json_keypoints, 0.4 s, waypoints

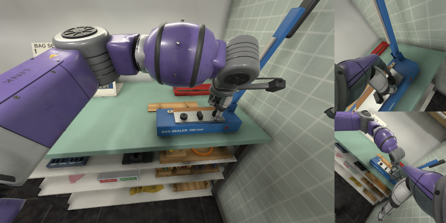R 338 -152 261, 0 -1 -100, 80 60 -1, 96, tips 15 -12 123, 21 106 124, 4 106 125, -13 107 122. L 578 -17 84, -1 -1 -100, -100 -7 1, 19, tips 15 -23 124, 15 -70 125, 7 -43 70, -10 -40 63. Base. Head 22 37. Camera 215 32 335, 74 30 -61, 37 -93 0
{"right": {"points": [338.4, -151.0, 381.0, 291.6, -186.5, 261.4, 384.4, -117.0, 260.6], "thumb": [15.0, -12.0, 123.1], "index": [21.1, 105.7, 124.2], "middle": [4.0, 106.3, 125.3], "ring": [-12.5, 106.7, 121.6]}, "left": {"points": [579.1, -15.9, 203.7, 559.1, -18.2, 83.9, 597.6, -15.4, 83.6], "thumb": [15.3, -23.2, 124.3], "index": [15.2, -70.4, 125.3], "middle": [6.5, -43.3, 70.1], "ring": [-9.7, -40.2, 63.4]}, "base": [0.0, 0.0, 0.000], "head": [0.380, 0.651]}

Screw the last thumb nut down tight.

{"right": {"points": [338.5, -151.1, 381.0, 291.7, -186.5, 261.3, 384.5, -116.9, 260.7], "thumb": [14.9, -12.0, 123.1]}, "left": {"points": [578.6, -16.4, 203.8, 568.7, -28.6, 83.9, 587.9, -4.6, 83.8], "thumb": [15.2, -29.1, 124.3], "index": [15.2, -64.1, 125.4], "middle": [6.5, -43.3, 73.9], "ring": [-9.8, -40.3, 66.0]}, "base": [-0.1, 0.0, 0.000]}
